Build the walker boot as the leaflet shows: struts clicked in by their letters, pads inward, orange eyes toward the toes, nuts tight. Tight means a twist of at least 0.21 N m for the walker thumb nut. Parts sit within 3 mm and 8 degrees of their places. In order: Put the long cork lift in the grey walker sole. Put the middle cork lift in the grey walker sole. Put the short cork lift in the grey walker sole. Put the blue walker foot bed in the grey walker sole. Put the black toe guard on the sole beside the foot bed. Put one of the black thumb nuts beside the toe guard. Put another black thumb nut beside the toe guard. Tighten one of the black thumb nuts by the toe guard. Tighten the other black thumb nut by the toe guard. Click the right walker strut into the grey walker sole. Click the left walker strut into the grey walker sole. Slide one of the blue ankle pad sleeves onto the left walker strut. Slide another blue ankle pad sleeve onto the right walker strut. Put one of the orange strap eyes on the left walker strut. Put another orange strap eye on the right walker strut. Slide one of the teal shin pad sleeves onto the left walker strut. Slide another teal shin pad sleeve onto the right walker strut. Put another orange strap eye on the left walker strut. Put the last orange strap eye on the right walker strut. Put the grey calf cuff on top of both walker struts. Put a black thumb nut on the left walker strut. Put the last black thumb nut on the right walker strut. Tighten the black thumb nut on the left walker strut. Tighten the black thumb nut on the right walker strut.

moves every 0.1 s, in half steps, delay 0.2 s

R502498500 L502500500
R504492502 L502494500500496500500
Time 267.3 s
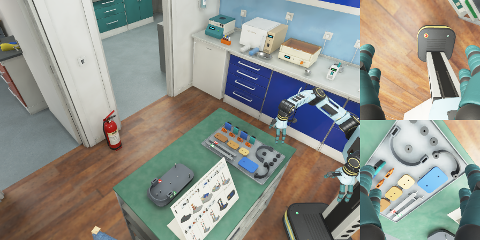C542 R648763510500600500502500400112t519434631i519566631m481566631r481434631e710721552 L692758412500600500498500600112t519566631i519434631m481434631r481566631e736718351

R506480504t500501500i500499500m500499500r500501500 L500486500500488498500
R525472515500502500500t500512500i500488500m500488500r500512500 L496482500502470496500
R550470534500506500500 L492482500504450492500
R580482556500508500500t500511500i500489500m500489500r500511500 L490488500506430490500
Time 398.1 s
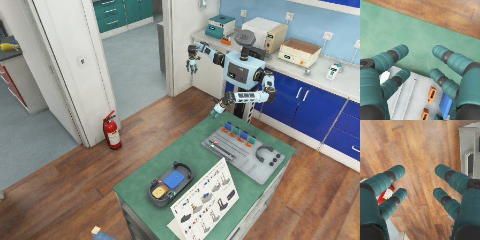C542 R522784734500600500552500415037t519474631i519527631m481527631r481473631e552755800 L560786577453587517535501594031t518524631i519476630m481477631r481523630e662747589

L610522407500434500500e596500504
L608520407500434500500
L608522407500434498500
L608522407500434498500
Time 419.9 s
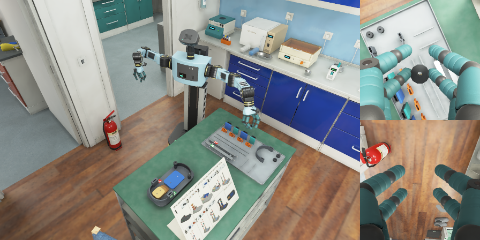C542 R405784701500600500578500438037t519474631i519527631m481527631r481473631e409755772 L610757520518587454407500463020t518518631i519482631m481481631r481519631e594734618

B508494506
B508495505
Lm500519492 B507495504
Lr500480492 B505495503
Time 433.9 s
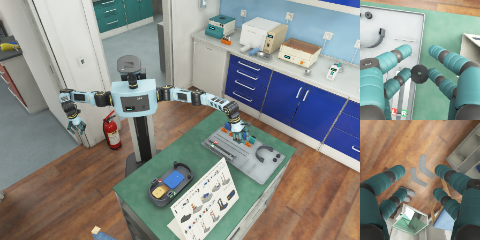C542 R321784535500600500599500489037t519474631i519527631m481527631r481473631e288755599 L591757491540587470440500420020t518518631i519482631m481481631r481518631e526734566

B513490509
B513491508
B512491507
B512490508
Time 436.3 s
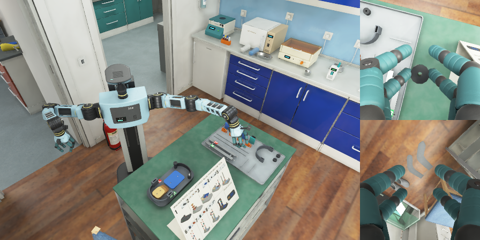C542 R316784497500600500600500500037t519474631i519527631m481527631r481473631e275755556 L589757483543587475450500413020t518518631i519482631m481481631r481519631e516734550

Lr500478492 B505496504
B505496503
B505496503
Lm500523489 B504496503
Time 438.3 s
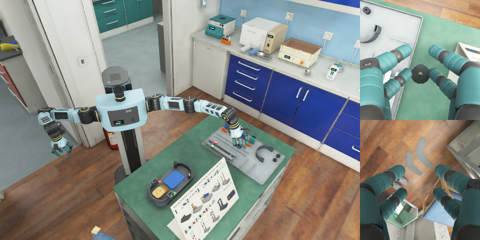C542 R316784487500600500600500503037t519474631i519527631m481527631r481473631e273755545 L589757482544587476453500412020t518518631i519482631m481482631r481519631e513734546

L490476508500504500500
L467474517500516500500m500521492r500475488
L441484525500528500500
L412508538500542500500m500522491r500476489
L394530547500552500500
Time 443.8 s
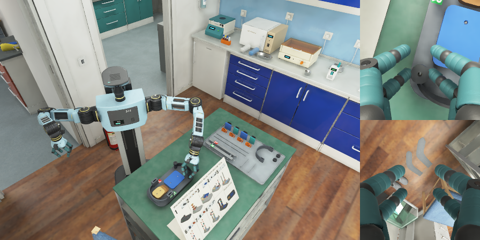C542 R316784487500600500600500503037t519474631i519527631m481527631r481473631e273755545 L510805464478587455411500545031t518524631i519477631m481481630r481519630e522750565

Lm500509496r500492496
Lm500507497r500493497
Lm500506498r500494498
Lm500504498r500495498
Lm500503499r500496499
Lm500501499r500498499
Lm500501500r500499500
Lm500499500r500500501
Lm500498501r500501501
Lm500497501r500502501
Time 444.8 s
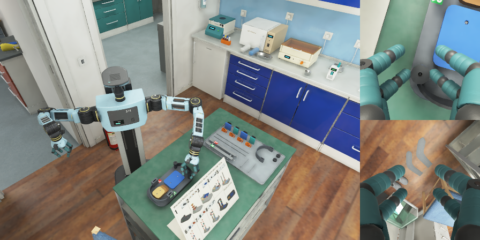C542 R316784487500600500600500503037t519474631i519527631m481527631r481473631e273755545 L510805464478586455411500545038t518527631i519473631m481480629r481521629e522750565

Lm500496502r500503501
Lm500495501r500504501
Lr500504501
R500494502 L498496502
R504484502e498490492 L498484502r500502500
R516472497498498500500t500504501i500494500m500494500r500506500e499480480 L500472502500494500500t500499500i500503500m500501500r500498500e500496500
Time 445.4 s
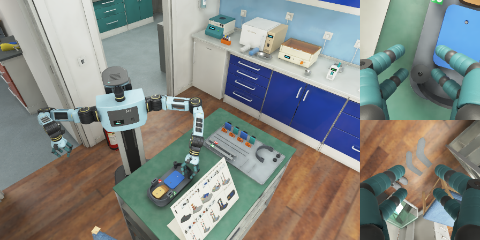C542 R316784487500600500600500503037t519474631i519527631m481527631r481473631e273755545 L510805464478587455411500545038t518527631i519473631m481475631r481525631e522750565

R545464486494492500500e500470458 L500462502502476502500t500494499i500509498m500509499r500491498e500488506
R577468476490488500500t500505501 L500466504506456502500t500498500i500503500m500502500r500497500e500484506
R608484465488484497500t500502499i500496499m500496499r500504499 L498474504508436502500t500493498i500511497m500510498r500489497
R626500460486480495500t500507498i500490497m500490497r500510497 L498484504510424502500t500500501i500498501m500498501r500503501
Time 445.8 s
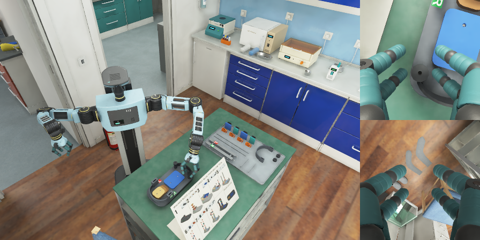C542 R319779486500600498600500505029t519477632i519522631m481522631r481478631e273751539 L510801464480587454408500539031t518524631i519477631m481477630r481522630e523749566

R634510456484478495500t500502500i500499500m500499500r500501500 L496490502512418503500
R636514456482478495500t500501500 L496492502512414503500
R636514456482478495500 L496492502510414502500t500501500
R636516456482480493500t500499500e572502373 L498494502510412502500
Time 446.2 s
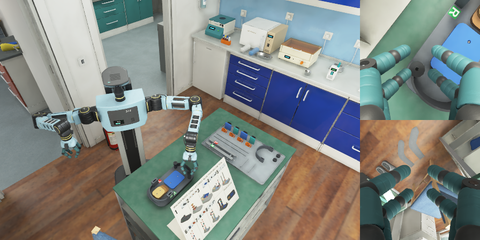C542 R337779480501600492599500514018t519482630i519516630m481516630r481484630e276750523 L510798464496589454400497504027t518523631i519479631m481479631r481521630e522747565

R636516456482480493500 L498494504510414502500i500499500
R638514456482478493500 L498492502512412503500
R638514456482478493500 L498492502512414503500
R638514456482478493500 L498492500510414502500e473476439
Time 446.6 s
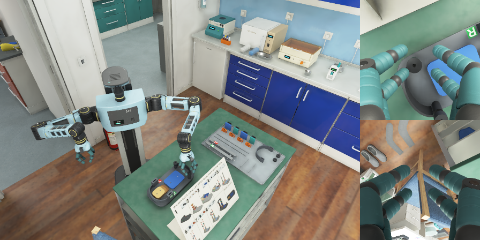C542 R362782471505598483596500527023t519480631i519520631m481520631r481480631e290751497 L510798464517592464413497451031t518524631i519476631m481477631r481524631e520744557

R636516456482478491500 L498494502508414504500
R634516456482478491500 L498492502504414508500
R634516456482478491500e599500446 L500492504502412510500
R634516456482478491500e602504453 L500492502500414510500
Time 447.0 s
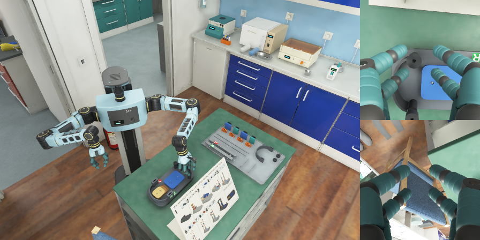C542 R382784464510597476593500537023t519480631i519520631m481520631r481480631e303752485 L510797464527594479441499419032t518524631i519476631m481476631r481524631e517741550

R636514454482480491500e602510461 L500494502500414510500
R636514454482478489500e606516469 L500494502500414510500
R634516454482478489500 L500494502499414512500
R634516454482478489500 L500492502499414512500
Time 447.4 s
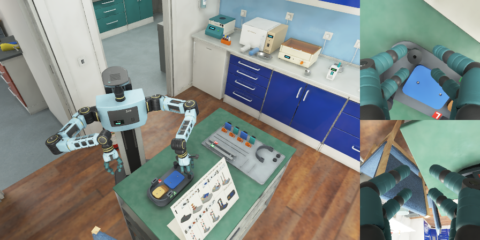C542 R404786457517594470588500548023t519480631i519520631m481520631r481480631e320752477 L511796465528596493487497401032t518524631i519476631m481476631r481524631e513740543

R632516454483478487500 L502492504498414510500
R632514454485480487500 L500492504500414510500
R632514454485480487500 L502494504500414510500e483498477
R632514452485478487500 L500494502498414510500
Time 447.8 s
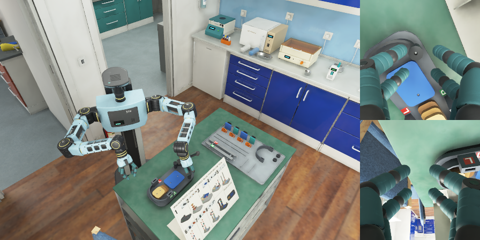C542 R427789449525590466581499558023t519480631i519520631m481520631r481480631e338755474 L511795465522597506535497407032t518524631i519476631m481476631r481524631e510740538

R632516452483478487500 L500494502494414508500
R626522454483480487500 L500494504492414504500
R612536459484482489500 L500492506490414502500
R590544468486486489500 L500492506490414500500
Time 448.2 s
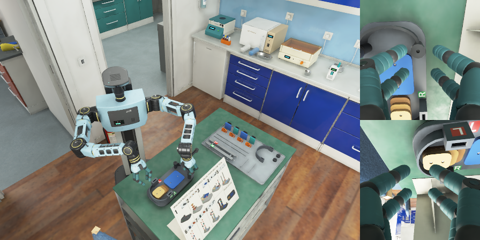C542 R452792441536586463573499569023t519480631i519520631m481520631r481480631e360756476 L511794466511599513579499439032t518524631i519476631m481476631r481524631e509740536

R555546479490490494500 L498492504488414499500
R527538487 L498492504488414499500
L498492504488414499500
R498510498 L498494506488414499500
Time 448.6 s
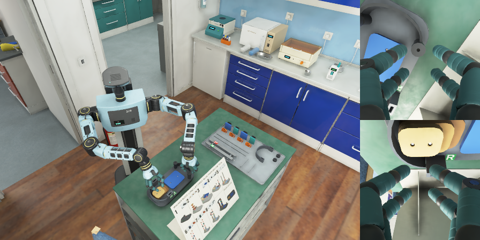C542 R467799436543582462567500574023t519480631i519520631m481520631r481480631e370759480 L512793466505599510599497484032t518524631i519476631m481476631r481524631e510740538

R496502500498500498500 L500498506488414501500
L500506506490416502500
L500520504490420502500
L498532504492432500500e507504512
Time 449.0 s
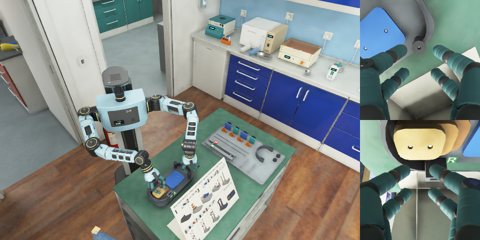C542 R468801435544581461567500575023t519480631i519520631m481520631r481480631e370760480 L512793466501600505595497533032t518524631i519476631m481476631r481524631e513741541

L498536504494454500500e506506506
L498532504496474500500
hold
hold
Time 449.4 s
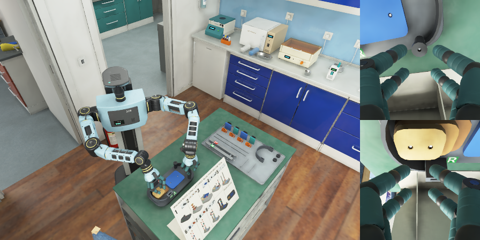C542 R468801435544581461567500575023t519480631i519520631m481520631r481480631e370760480 L512798467500600501577500564032t518524631i519476631m481476631r481524631e514742543

hold
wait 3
L496498502
R494498502
hold
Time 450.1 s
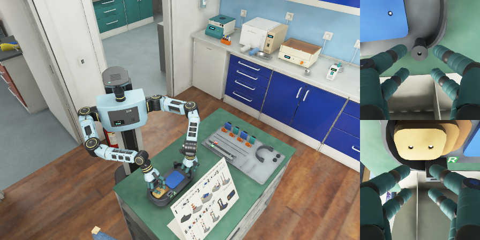C542 R468801435544581461567500574023t519480631i519520631m481520631r481480631e370760480 L512800467500600500575500566032t518524631i519476631m481476631r481524631e514742544

hold
R496498502
L496498502
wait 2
R498504502
R498512502
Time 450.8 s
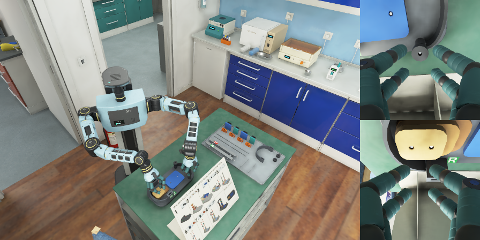C542 R467801435544581461567500574023t519480631i519520631m481520631r481480631e370760480 L511800467500600500575500566032t518524631i519476631m481476631r481524631e514742544

R498524504
R498532504
R498532504
R498526502
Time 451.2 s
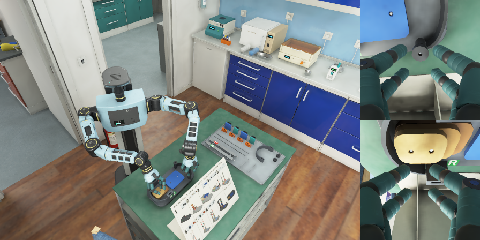C542 R467804435544581461567500574023t519480631i519520631m481520631r481480631e370761480 L511800467500600500575500566032t518524631i519476631m481476631r481524631e514742544

R496518502
R496514502
hold
L498498500
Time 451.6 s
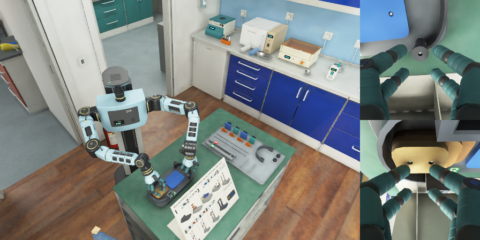C542 R467808435544581461567500574023t518480631i519520631m481520631r481480631e370763480 L511800467500600500575500566032t518524631i519476631m481476631r481524631e514742544

hold
hold
hold
Ri500501501 L498500500500492500500t500495500i500506500m500505500r500495500
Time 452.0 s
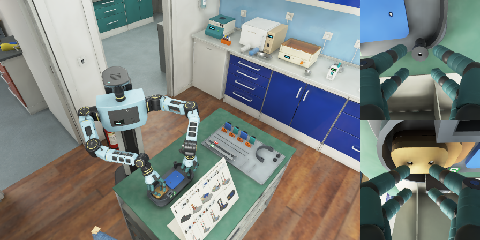C542 R467808435544581461567500574023t518480631i519520631m481520631r481480631e370763480 L511800467500600500575500566032t518524631i519476631m481476631r481524631e514742543

L498504500500480500500
L498508500500462500500t500495500m500506500r500495500
L498512502500446500500t500499499i500502499m500502499r500498499
Rt501500501i500502501 L498516502500440500500t500496499i500507498m500507498r500493498
L498522502500444500500t501500500i500501500m500501500r500499500
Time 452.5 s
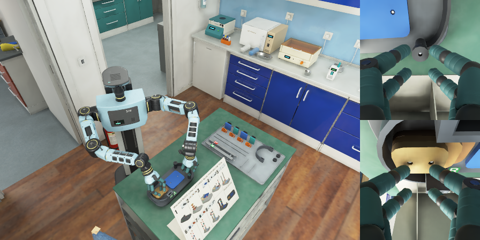C542 R467808435544581461567500574023t518480631i519520631m481520631r481480631e370763481 L511800467500600500566500575021t518519631i519481631m481481631r481519631e514742543

L498526502500462500500t500496499i500506498m500506498r500494498
L498528502500478500500t500497501i500503501m500502501r500498501
L498520500m500503501r500497501
Lt500497501i500502501m500502501r500498501
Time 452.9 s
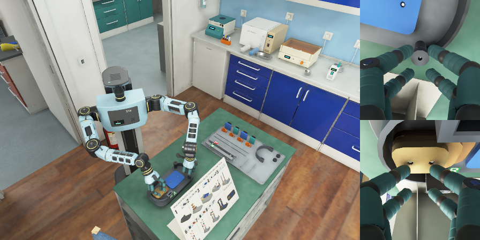C542 R467807435544581461567500574023t518480631i519520631m481520631r481480631e370763480 L511804467500600500543500590017t519517630i519484630m481484630r481516630e514743543

Rt501499500 Lt500496500i500504500m500504500r500497500
Lt500495500i500505500m500505500r500495500
Lt500495500i500505500
Lt500495500i500504500m500504500r500496500
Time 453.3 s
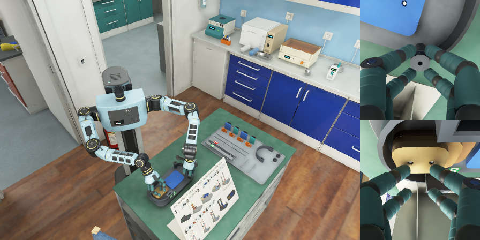C542 R467807435544581460567500574023t518480631i519520631m481520631r481480631e370763481 L511806467500600500540500592007t519512631i519489631m481488631r481513631e514744543

Lt500497500i500505500m500501500r500495500
Lt500501500m500499500r500495500
Ri500502501 Lr500495500
Lt500495498i500506497m500508497r500495497
Lt500490496i500512494m500514494r500489494
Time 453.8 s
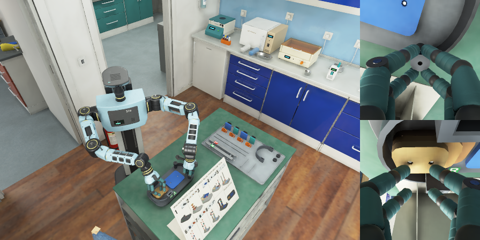C542 R467808435544581461567500574023t518480631i519520631m481520631r481480631e370763481 L511806467500600500540500592000t519509632i519492632m481490631r481509632e514744543

L498500500500508500500t500487495i500516491m500518492r500484491
L498500500500550500500t500489495r500485492
Rt501499501 L498498502500596498500t500491496i500513493m500513494r500488494
L498498502500634498500t499493497i500511495m500510495r500490495
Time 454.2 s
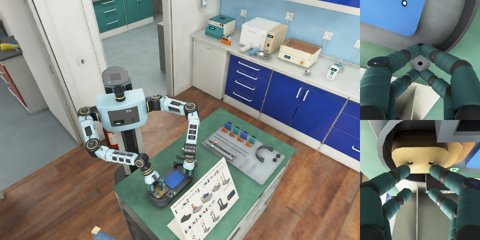C542 R467808435544581461567500575023t518480631i519520631m481520631r481480631e370763480 L511806467500600500542500591000t519506631i519494631m481494630r481507631e514744543

Ri500503501 L498498502500650498500t499492497i500512494m500511495r500488495
Rt501498500 L500498502500654500500t499491496i500514493m500513494r500487494e498500494
L500500500500656500500i500516492m500515493r500485493
L498500500500656500500t499490495r500485492
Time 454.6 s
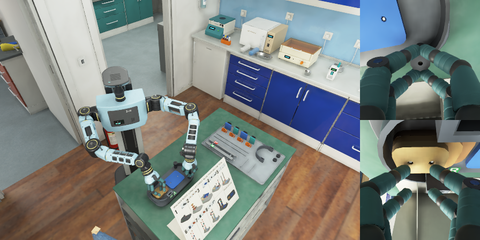C542 R467807435544581461567500574023t518481631i519520631m481520631r481480631e370763480 L511806467500600500591500541000t519506631i519494631m481494630r481507631e515745543

L498500500500656500500
L498500500500656500500
L498500500500656500500
L498498500500656498500
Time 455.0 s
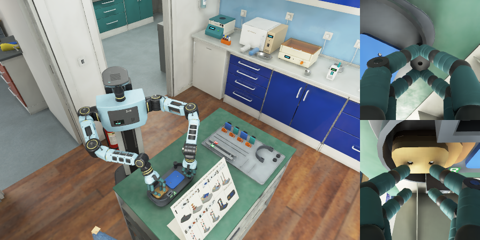C542 R467808435544581461567500574023t519480631i519520631m481520631r481480631e370763481 L511806467500600500589500455000t519505630i519494631m481494631r481506631e515746543

L498498500500654498500
L498500500500654500500e498500498
L498500500500656500500
Rt501499501 L498500500500656500500
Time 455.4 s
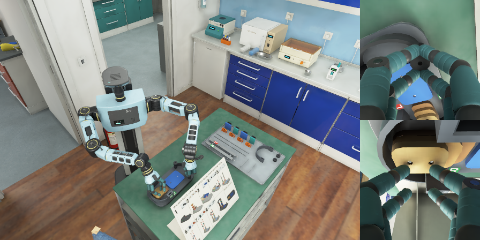C542 R467808435544581461567500574024t519480631i519520631m481520631r481480631e370763481 L511806467500600500533500406000t519505630i519494631m481494631r481506630e515747543

L498500500498656500500
L498500500500656500500
L498500500500656500500
Rt501498501 L498500500500656500500
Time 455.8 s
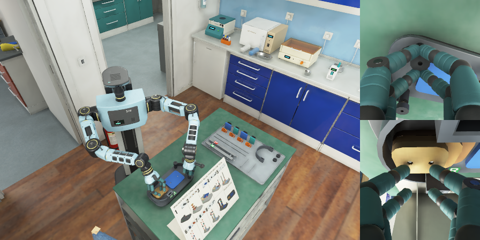C542 R467808435544581461567500574023t519480631i519520631m481520631r481480631e370763481 L511806467500600500449500414000t519505630i519494631m481494631r481506630e515747543

Ri500503501 L498500500500654500500e498500496
L498500500500654500500
L498498500500648500500
L498498500500608500500
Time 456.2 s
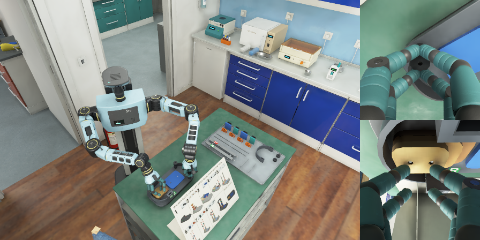C542 R467807435544581460567500574023t519480631i519520631m481520631r481480631e370763480 L511806467500600500400500496000t519505630i519494631m481494631r481506630e515748543

hold
Ri500504501
Lt499492496i500514493m500512494r500488494
Lt500494497i500511494m500510495r500490495
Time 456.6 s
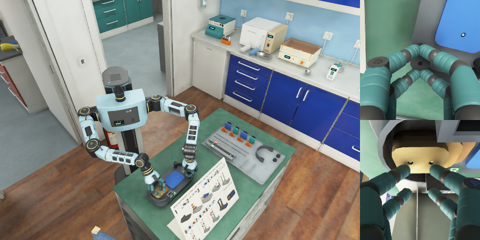C542 R467807435544581460567500574023t519480631i519520631m481520631r481480631e370764480 L511806467500600500414500551000t519505630i519494631m481494631r481506631e515748543

hold
L498500502500526500500
L498500502500574500500t499493497
L498500500500618500500i500512495
Rt500497501 L498500500500644500500i500513494m500511495r500489495e498500496
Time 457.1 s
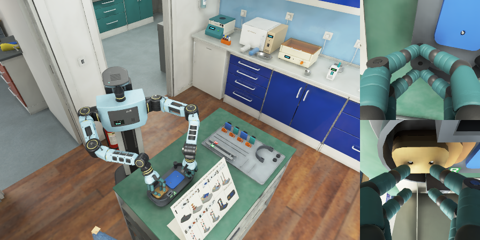C542 R467807435544581460567500574023t519480631i519520631m481520631r481480631e370764480 L511806467500600500418500557000t520506630i519493631m481494631r481507631e515748544

L498500500500626500500t499495497i500511495m500509495r500490495
L498500502500582500500t499501499i500503498m500501498r500498498
Ri500503502 Lt499508501i500493500m500493500r500506500
L498498502502512500500t499510501i500490500m500490501r500509501
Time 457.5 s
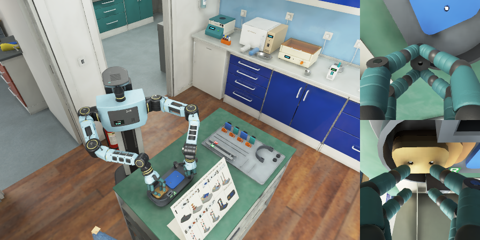C542 R467808435544581460567500574024t518480631i519520631m481520631r481480631e370763480 L511807467500600499476501597000t519506630i519493631m481494630r481507631e515748544

Lt500511501i500490500m500490501r500510501
Lt500506501i500491501m500492501
Ri500504501 L498500498t500502500i500497500m500497500r500503500
hold
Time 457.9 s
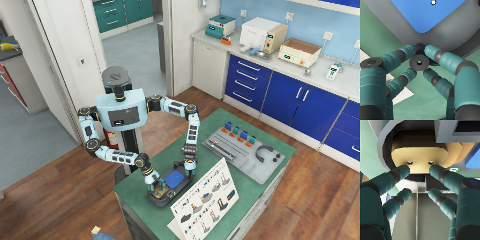C542 R467807435544581461567500574023t518480631i519519631m481520631r481480631e370763480 L511806467500600500485500599013t518515631i519486631m481486631r481514631e515748544

Rt501498500i500505501 L498500500500474500500i500501500
L498500500500426500500
L498500500500382500500
L498500500500356500500
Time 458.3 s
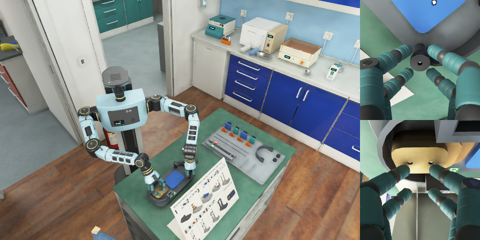C542 R467807435544581461567500574024t518480631i519520631m481520631r481480631e370763480 L511806467500600500479500598018t518517631i519483631m481483631r481517631e515748543

L498498500500348498500
L498498502500346498500e498492498
L498498502500344498500
Rt501498501 L498500502498344500500
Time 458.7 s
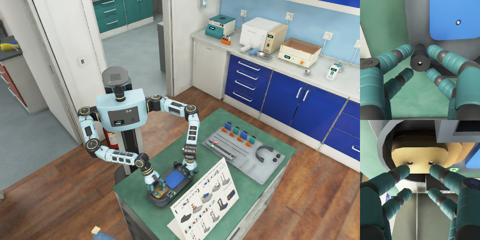C542 R467808435544581461567500575024t519480631i519520631m481520631r481480631e370763480 L511807467500600500423500563018t518517631i519483631m481483631r481517631e515749543

L498500500498344500500
L498500500500346500500
Ri500505501 L498498500500346500500
L498498500500346500500e498496496
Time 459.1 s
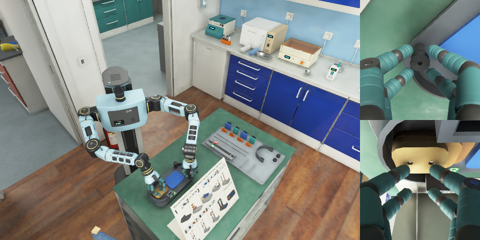C542 R467808435544581461567500575024t519480631i519520631m481520631r481480631e370764480 L511807467500600500402500480018t518517631i519483631m481483631r481517631e515748544

L498498500500344500500
L498500500500344500500
L498500500500344500500
L498500500500344500500e496490494
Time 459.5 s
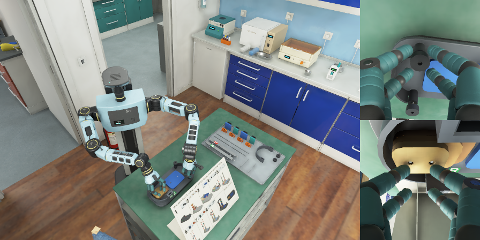C542 R467808435544581461567500575024t519480631i519520631m481520631r481480631e370763481 L511806467500600500452500412018t518517631i519483631m481483631r481517631e515747544

L498498500500346500500
L498498500500346500500
L498498500502346500500
L498500502502344500500
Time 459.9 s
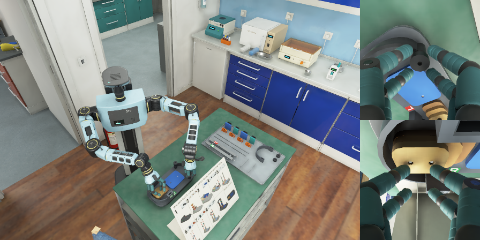C542 R467808435544581460567500575024t519480631i519520631m481520631r481480631e370763481 L511806467500600499547499412018t518517631i519483631m481483631r481517631e515746544

L498500502500344500500
L498500502500344500500
Ri500504502 L500500500500344500500
L498500500500344500500e496492496
